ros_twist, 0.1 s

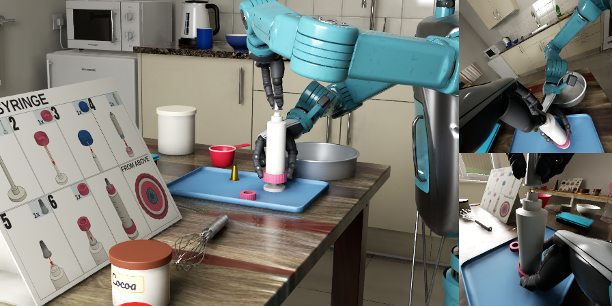R 469 37 39, -10 60 -79, 99 17 1, 30, tips 16 15 124, 17 75 125, 6 45 63. L 465 41 202, -20 -10 -97, -26 97 -4, 9, tips 16 -33 124, 21 -57 125, 4 -57 125. Base. Camera 332 1497 429, 16 -96 -23, -99 -16 1

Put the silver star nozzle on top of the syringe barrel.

right_twist: {linear: {x: 0.000, y: 0.000, z: 0.000}, angular: {x: 0.00, y: 0.00, z: 0.00}}
right_gripper: {position: 0.014}
right_thumb: {thumb_x: 0.000, thumb_y: 0.000, thumb_z: 0.000}
right_index: {index_x: 0.000, index_y: 0.000, index_z: 0.000}
right_middle: {middle_x: 0.000, middle_y: 0.000, middle_z: 0.000}
left_twist: {linear: {x: 0.004, y: 0.000, z: -0.039}, angular: {x: -0.01, y: 0.04, z: 0.00}}
left_gripper: {position: 0.000}
left_thumb: {thumb_x: 0.000, thumb_y: 0.000, thumb_z: 0.000}
left_index: {index_x: 0.000, index_y: 0.000, index_z: 0.000}
left_middle: {middle_x: 0.000, middle_y: 0.000, middle_z: 0.000}
cmd_vel: {linear: {x: 0.000, y: 0.000}, angular: {z: 0.00}}
